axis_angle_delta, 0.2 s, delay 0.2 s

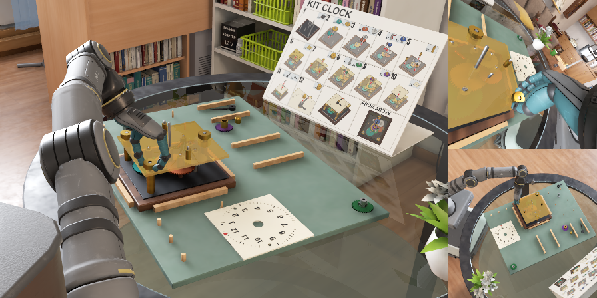R 530 191 98, 1 0 -100, -2 -100 0, 18, tips 12 23 104, 20 54 106, 5 55 105. Base. Camera -297 -236 649, 83 28 -49, 34 -94 3

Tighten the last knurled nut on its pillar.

position: 0.0 0.1 0.1; rotation: -0.63 0.55 0.54 0.4; gripper: 2.3; thumb: 0.1 -0.3 0.0; index: 0.0 0.4 0.0; middle: 0.0 0.3 0.0
base: 0.0 0.0 0.0
